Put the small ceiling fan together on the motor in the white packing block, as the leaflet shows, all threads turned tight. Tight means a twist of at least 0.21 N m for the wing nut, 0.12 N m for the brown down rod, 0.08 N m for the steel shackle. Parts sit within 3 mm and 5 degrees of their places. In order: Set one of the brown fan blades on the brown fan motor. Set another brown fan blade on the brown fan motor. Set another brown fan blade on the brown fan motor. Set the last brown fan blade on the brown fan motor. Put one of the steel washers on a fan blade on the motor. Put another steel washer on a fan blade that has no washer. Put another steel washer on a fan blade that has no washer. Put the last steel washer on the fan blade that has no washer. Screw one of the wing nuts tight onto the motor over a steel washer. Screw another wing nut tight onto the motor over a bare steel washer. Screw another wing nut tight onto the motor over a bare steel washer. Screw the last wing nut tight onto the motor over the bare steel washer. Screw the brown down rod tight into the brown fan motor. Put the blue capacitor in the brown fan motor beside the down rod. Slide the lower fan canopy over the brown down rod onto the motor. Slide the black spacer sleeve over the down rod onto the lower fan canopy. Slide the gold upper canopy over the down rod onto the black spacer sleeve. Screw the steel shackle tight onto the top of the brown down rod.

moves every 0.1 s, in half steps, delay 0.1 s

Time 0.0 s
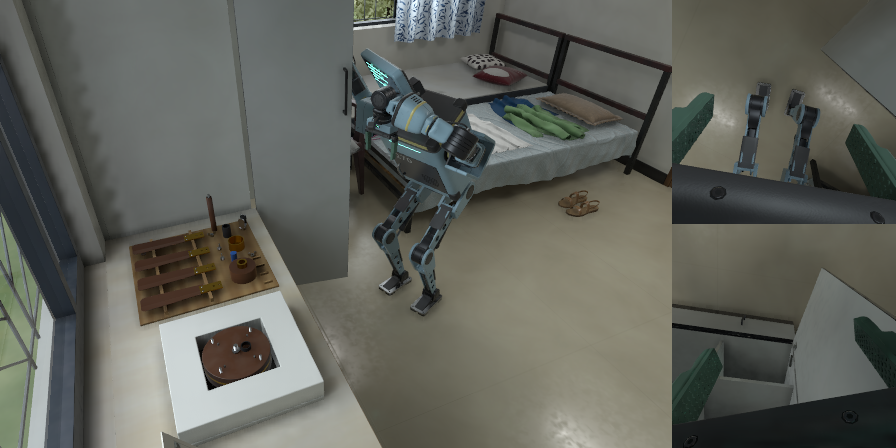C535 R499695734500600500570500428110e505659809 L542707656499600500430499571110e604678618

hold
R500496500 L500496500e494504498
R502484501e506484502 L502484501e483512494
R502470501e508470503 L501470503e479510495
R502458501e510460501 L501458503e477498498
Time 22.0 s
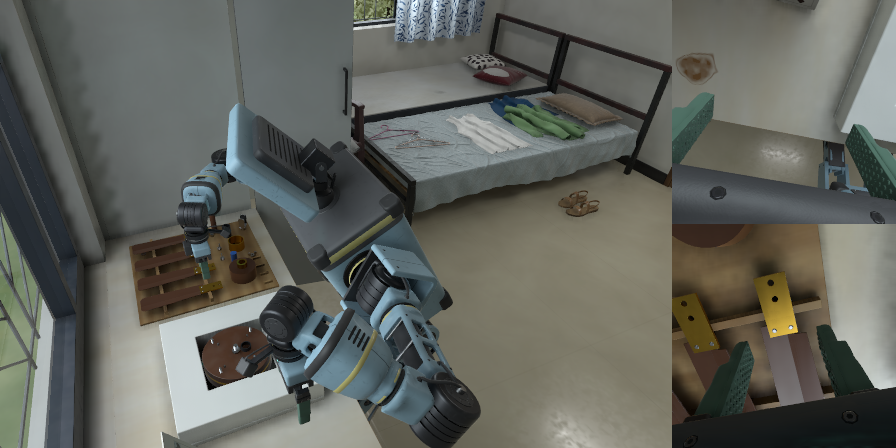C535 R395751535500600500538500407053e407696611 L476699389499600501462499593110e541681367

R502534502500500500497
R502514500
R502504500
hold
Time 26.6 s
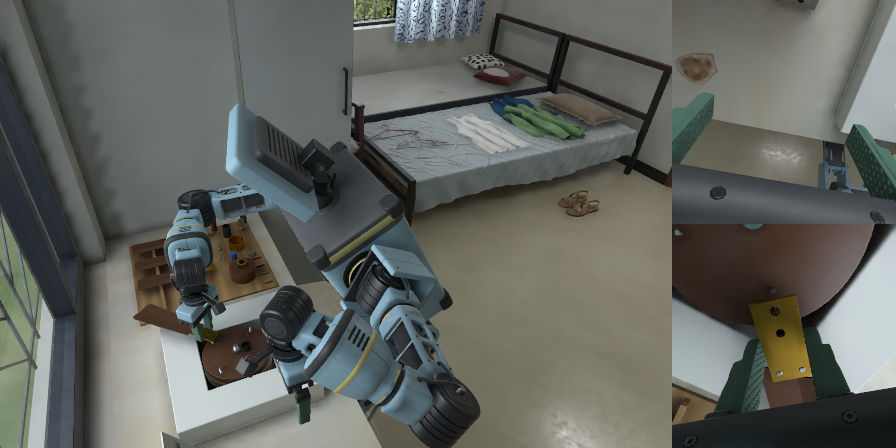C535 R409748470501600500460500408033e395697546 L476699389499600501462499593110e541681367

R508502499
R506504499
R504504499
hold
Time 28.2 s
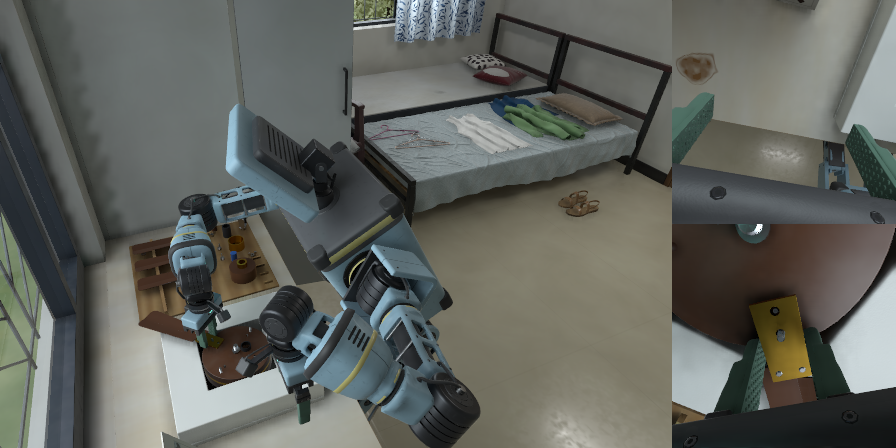C535 R411754470501600500460500408033e396700545 L476699389499600501462499593110e541681367

R500508500
R500504500
hold
hold
R500500500
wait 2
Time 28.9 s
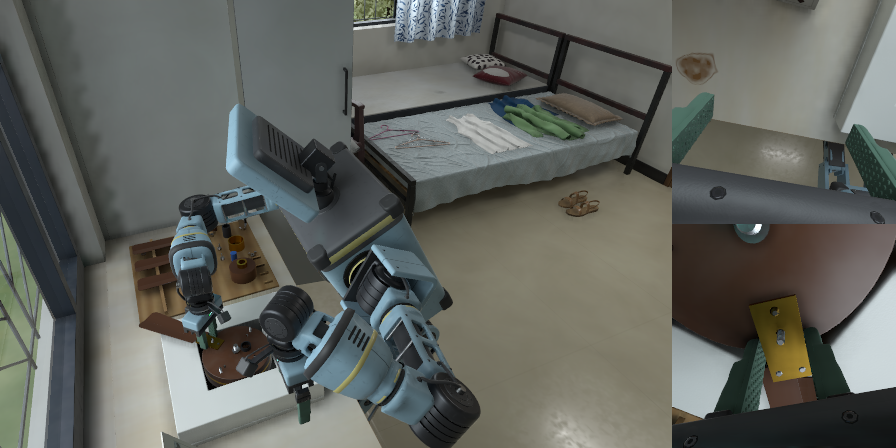C535 R411755470501600500460500408033e396701545 L476699389499600501462499593110e541681367

hold
R500500500500500500514
hold
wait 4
R500496500
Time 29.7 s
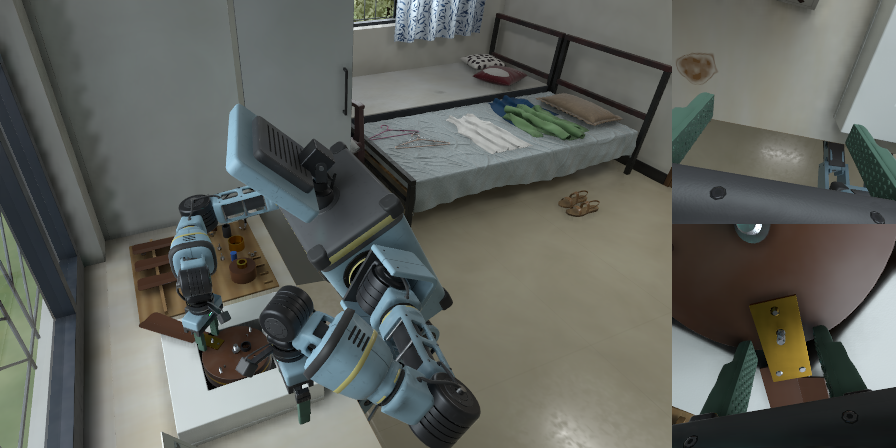C535 R411755470501600500460500408047e396701545 L476699389499600501462499593110e541681367

R497484504500498500500
R495468518500496500500
R487454545500490500500
R479450574500482500500
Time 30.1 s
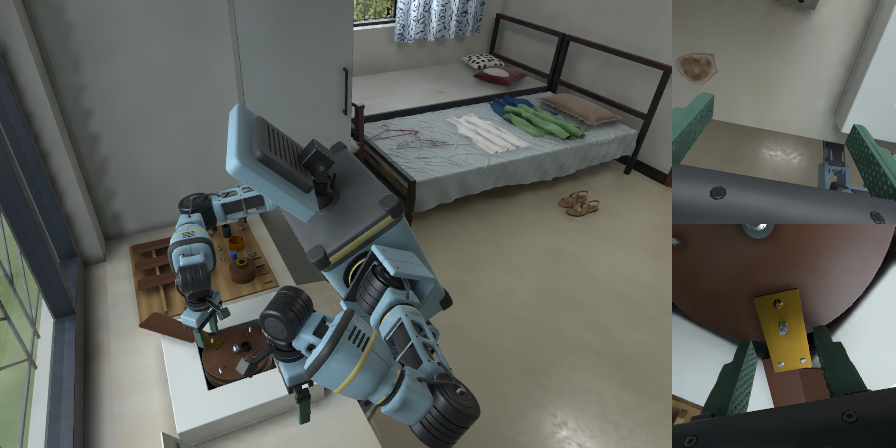C535 R410751471501600500462500408047e395700547 L476699389499600501462499593110e541681367

R473466603500474500500
R469488619502470500503e495490620
R466504626502468500500e505496630
R466514626500468498500e517502634
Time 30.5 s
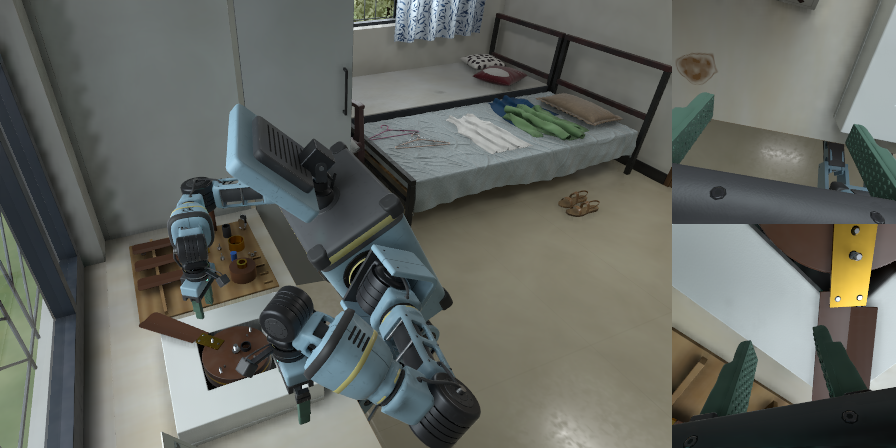C535 R405744492500600500479500402049e393696567 L476699389499600501462499593110e541681367

R468524625500468498500e528504627
R468526625502468500500
R468528625502468500500
R466530622500468498500
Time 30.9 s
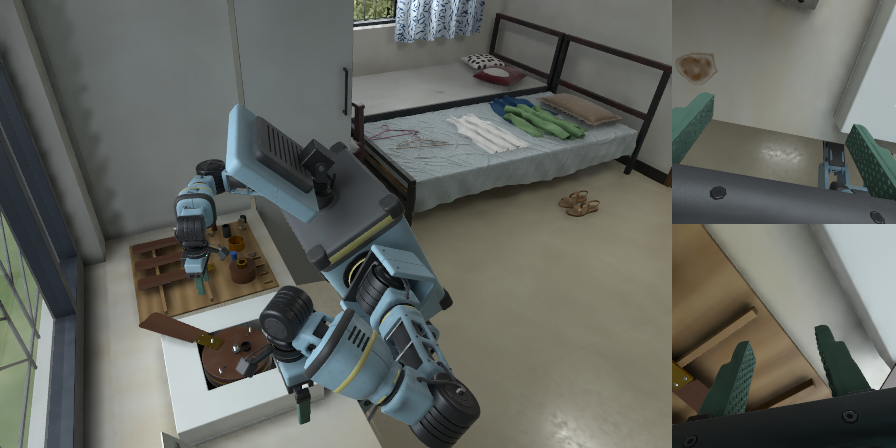C535 R397748520500600500503500400050e399697597 L476699389499600501462499593110e541681367

R466532622500468498500
R469530619500470500500
R470530609500472500500
R475528587502478500500
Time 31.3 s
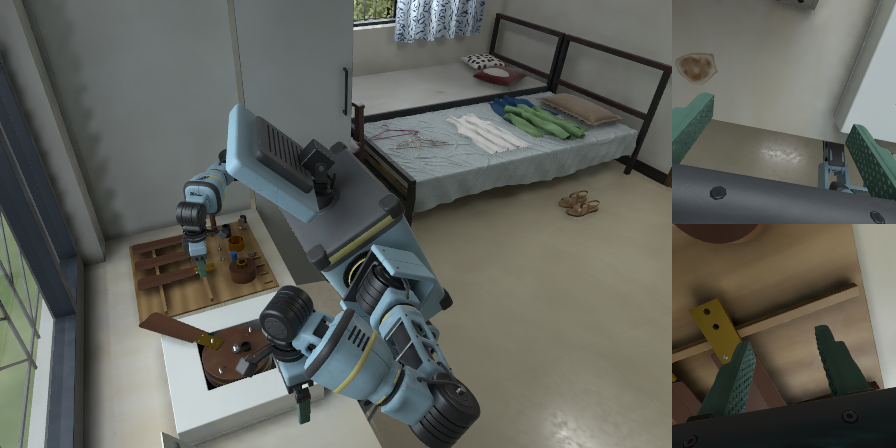C535 R390755547500600499527499404050e414697620 L476699389499600501462499593110e541681367

R484522554502486500500
R492516525500492500500
R499508510
hold
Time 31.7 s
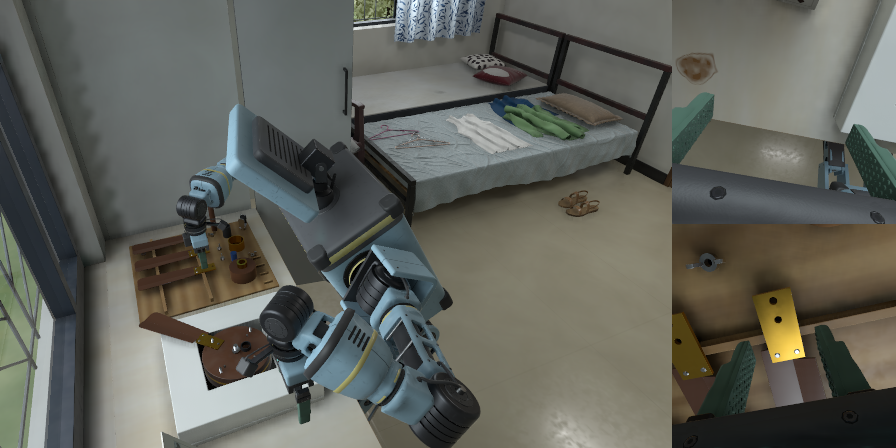C535 R387760560500600500538500408050e422697628 L476699389499600501462499593110e541681367

hold
hold
R498504498
R498512498500500500496
R498522500
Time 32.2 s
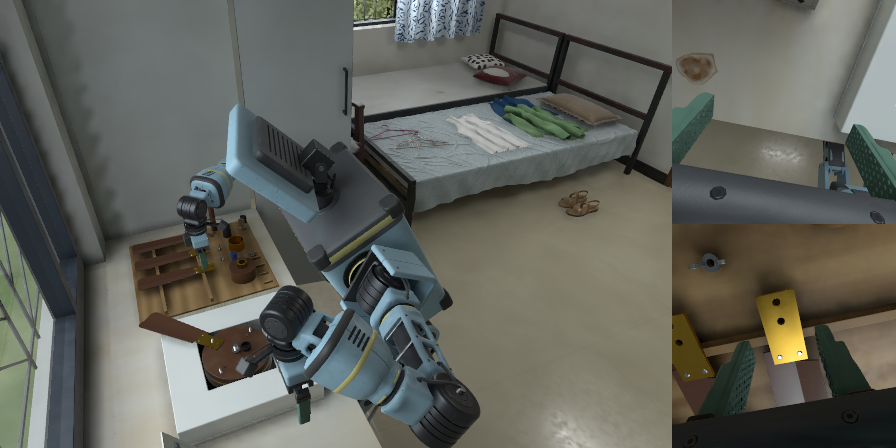C535 R387760561500600500538500408050e422697628 L476699389499600501462499593110e541681367

R498526500500502500500e495498495
R498526500e495498495
R498520500e498504498
R500514500
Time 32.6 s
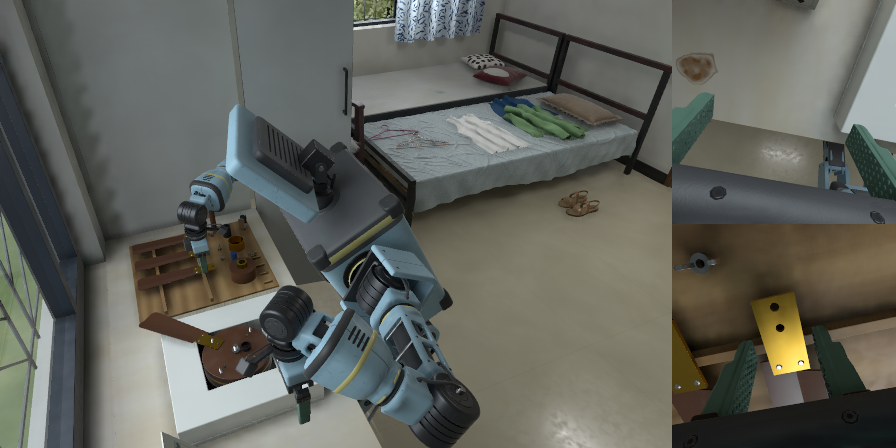C535 R386766561500600500537500407046e421697628 L476699389499600501462499593110e541681367

R500508500
hold
hold
R500500500502500500473
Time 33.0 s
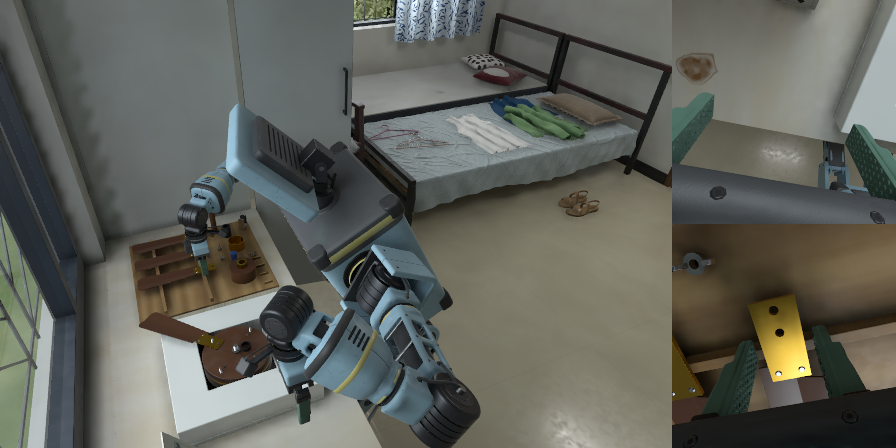C535 R386767561500600500537500407046e421698627 L476699389499600501462499593110e541681367

hold
R500502500500500500500
hold
hold
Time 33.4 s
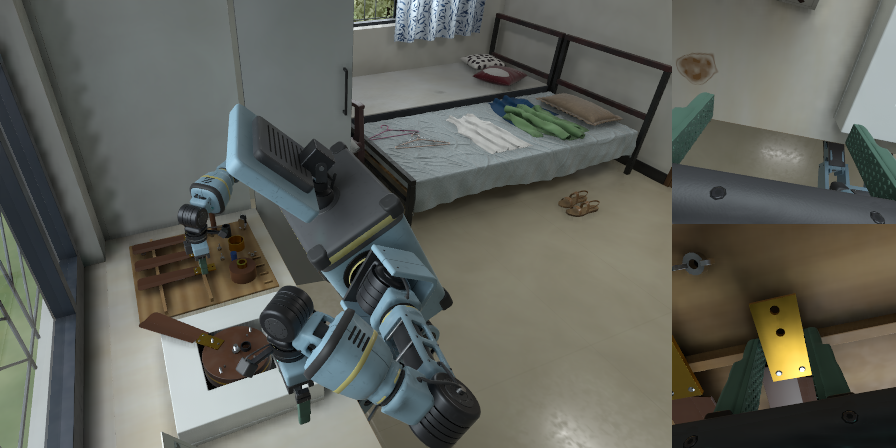C535 R386767560500600500538500407033e421698627 L476699389499600501462499593110e541681367

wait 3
R503490494500498500500
R506476485500496500500
R512456457498492500500
R522440430498488500500
R527434409500484500500
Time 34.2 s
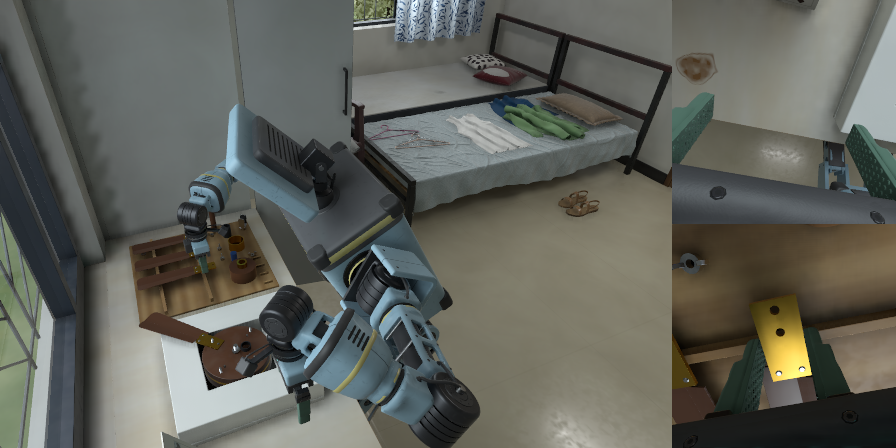C535 R388762556500600500540500409033e419697625 L476699389499600501462499593110e541681367

R529436397500480500500e438490426
R530446391500478502500e436490412
R532462387500480502500e438492398
R535478382500478500500e442496384
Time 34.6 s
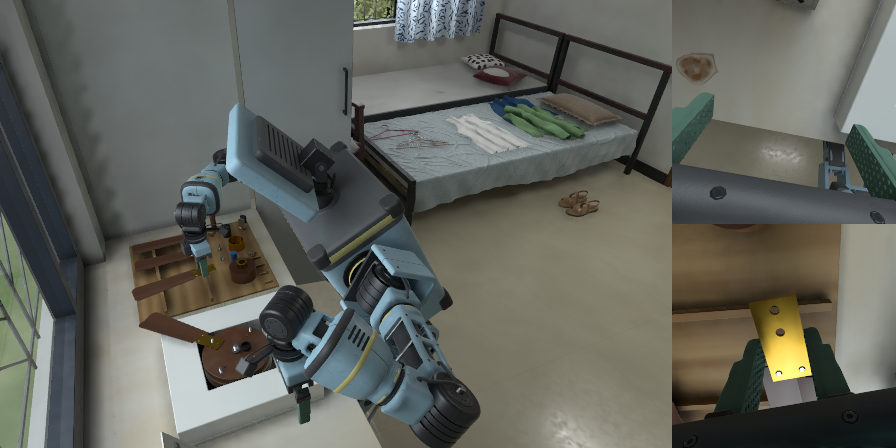C535 R394749534500600500553500415033e406696610 L476699389499600500462499593110e541681367

R536490378500478500500
R536494376498478500500
R536496376498478502500
R536496376500476502500e484498370
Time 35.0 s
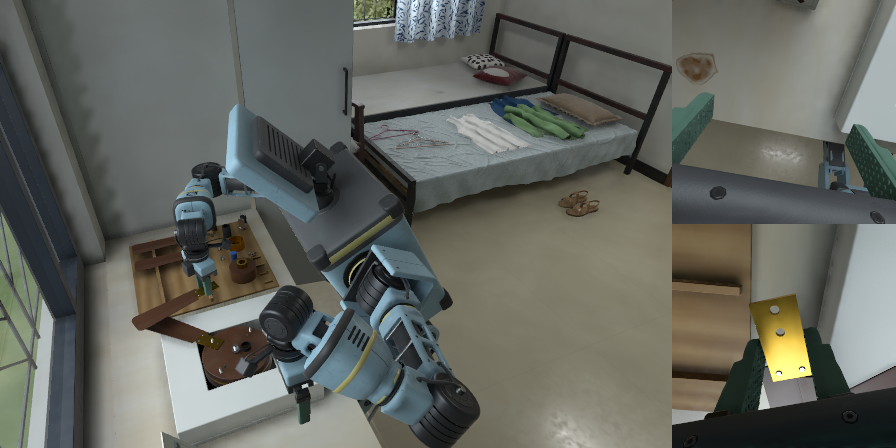C535 R402746507501600500566500425033e395696583 L476699389499600500462499593110e541681367

R536496376500476502500e494492372
R534494376498478500500e506492374
R536496376498478500500e518498375
R536496376498476502500e528494377
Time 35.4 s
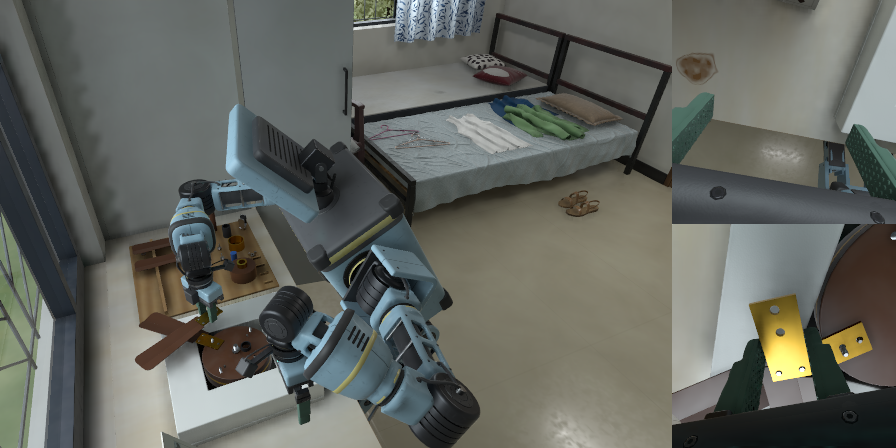C535 R410745480501600501578500438033e394695555 L476699389499600501462499593110e541681367

R536500376498476502500e538494380
R533498382498478502500e547496386
R530498389498480502500e551494398
R522506418498486500500e543498425
